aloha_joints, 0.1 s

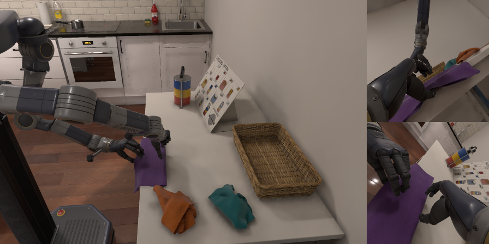R joints 12 87 -133 55 -15 33 86, 575 -17 887, 17 0 -99, 0 100 0, 58, tips 15 10 124, 24 83 126, 6 84 125, -10 41 66, -21 39 59. L joints 64 -24 -56 68 125 -47 -154, 475 -22 855, 79 -38 -48, -44 20 -88, 44, tips 15 -17 124, 24 -76 125, 6 -77 125, -10 -40 66, -22 -39 60. Torso joints 659. Base. Camera 604 -872 1604, 7 83 -55, 100 -8 0
[1.124, -0.422, -0.969, 1.182, 2.177, -0.827, -2.687, 0.46, 0.015, -0.017, 0.124, 0.024, -0.076, 0.125, 0.006, -0.077, 0.125, -0.010, -0.040, 0.066, -0.022, -0.039, 0.060, 0.203, 1.525, -2.330, 0.964, -0.264, 0.574, 1.497, 0.61, 0.015, 0.010, 0.124, 0.024, 0.083, 0.126, 0.006, 0.084, 0.125, -0.010, 0.041, 0.066, -0.021, 0.039, 0.059, 0.659, 0.000, 0.000, 0.000]

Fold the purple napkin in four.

[1.111, -0.425, -0.958, 1.193, 2.167, -0.815, -2.680, 0.39, 0.015, -0.021, 0.124, 0.024, -0.074, 0.125, 0.006, -0.075, 0.125, -0.010, -0.040, 0.066, -0.021, -0.039, 0.060, 0.203, 1.526, -2.330, 0.964, -0.264, 0.574, 1.497, 0.61, 0.015, 0.011, 0.124, 0.024, 0.083, 0.126, 0.006, 0.084, 0.125, -0.010, 0.041, 0.066, -0.021, 0.039, 0.059, 0.659, 0.000, 0.000, 0.000]
